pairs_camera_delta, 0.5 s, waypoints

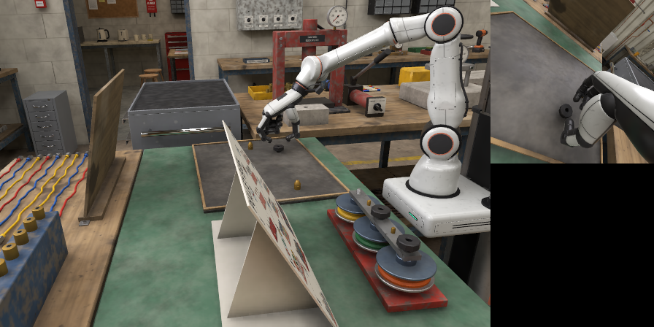R 124 -78 1412, 3 93 36, -99 7 -10, 30, tips 23 31 155, 23 102 157, 9 62 106, -14 57 94, -30 55 84. Base. Camera 501, -3 -93 -37

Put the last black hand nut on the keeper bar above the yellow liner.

position x=-1 y=+18 z=+2 rotation rx=+0.3 ry=-0.2 rz=-0.5 thumb thumb_x=+0 thumb_y=+2 thumb_z=+0 index index_x=+0 index_y=-1 index_z=+0 middle middle_x=+0 middle_y=+0 middle_z=-1 ring ring_x=+0 ring_y=+0 ring_z=-1 little little_x=+0 little_y=+0 little_z=+0 | base forward=+0 left=+0 turn_left=+0.0
